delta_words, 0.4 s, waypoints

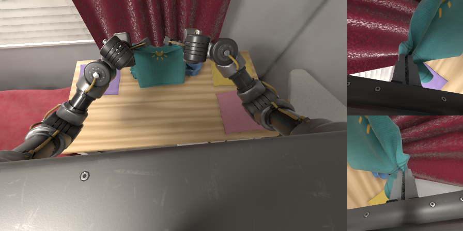R 55 469 536, -7 62 78, -2 -78 62, 3. L -182 469 515, -7 62 78, 9 79 -61, 3. Base. Camera 1617, 0 91 40, 100 0 0

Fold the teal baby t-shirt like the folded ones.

R right 0 tipaway 0 close 3 L right 0 tipaway 0 close 3 B500500500
